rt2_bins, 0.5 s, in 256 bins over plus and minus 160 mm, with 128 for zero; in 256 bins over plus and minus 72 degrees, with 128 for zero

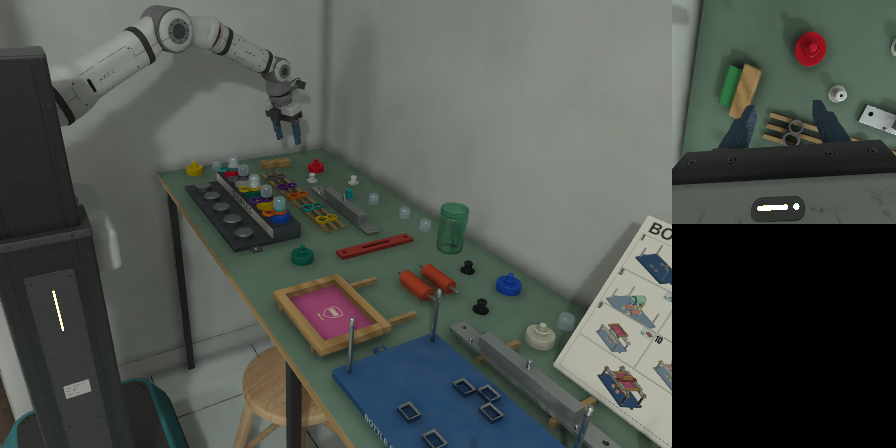R 320 -718 119, 9 -22 -97, -92 -38 1, 66. Base. Camera -1136 -23 631, 76 -46 -45, -50 -86 3

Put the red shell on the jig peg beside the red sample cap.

0 115 76 91 114 123 120 103 128 128 128
